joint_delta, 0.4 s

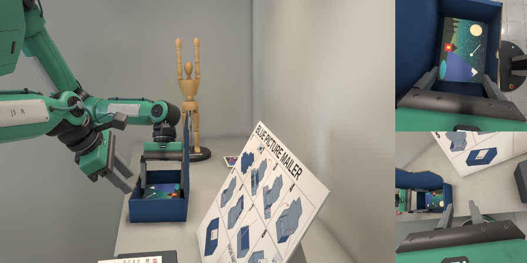R joints 35 61 -73 129 29 -49 77, 451 -177 938, 47 40 -79, 10 -91 -40, 36. L joints 14 25 -33 95 54 -80 -63, 492 128 806, -3 -47 -88, -100 5 1, 101. Torso joints 779. Base. Camera 627 -1054 1266, -3 97 -25, 100 2 -3

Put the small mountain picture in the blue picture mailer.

L497496495479497516486495 B500500500
